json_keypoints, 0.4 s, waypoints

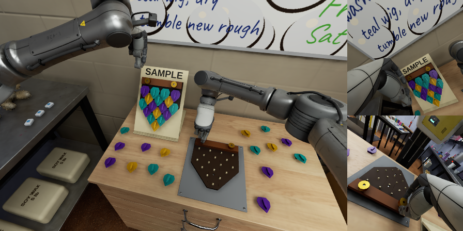R 608 -77 60, 0 0 -100, -97 25 1, 9, tips 16 33 134, 16 69 135, 7 49 67, -11 46 60. L 654 163 362, 0 0 -100, -100 0 0, 5, tips 17 -35 122, 19 -66 124, 7 -47 80, -11 -44 71. Base. Camera 139 9 632, 72 7 -69, 9 -100 0
{"right": {"points": [609.0, -77.3, 179.7, 622.7, -80.6, 59.6, 594.1, -73.4, 59.8], "thumb": [15.7, 33.2, 133.8], "index": [16.3, 69.0, 135.1], "middle": [7.1, 48.8, 67.5], "ring": [-10.7, 46.5, 59.9]}, "left": {"points": [654.6, 162.8, 481.8, 641.9, 162.7, 361.9, 666.7, 162.7, 361.8], "thumb": [17.2, -35.3, 122.3], "index": [18.7, -65.8, 124.1], "middle": [6.9, -46.8, 80.5], "ring": [-10.7, -43.6, 71.1]}, "base": [0.0, 0.0, 0.000]}

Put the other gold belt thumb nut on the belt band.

{"right": {"points": [613.8, -73.4, 173.1, 620.5, -79.4, 53.0, 601.1, -74.5, 53.4], "thumb": [16.7, 51.2, 127.8], "index": [19.3, 50.9, 129.1], "middle": [7.0, 48.1, 68.1], "ring": [-10.7, 46.3, 60.1]}, "left": {"points": [654.5, 163.0, 481.7, 642.1, 163.0, 361.8, 666.7, 163.0, 361.7], "thumb": [16.9, -34.9, 122.3], "index": [18.6, -65.8, 124.1], "middle": [6.8, -46.8, 80.6], "ring": [-10.6, -43.5, 70.9]}}
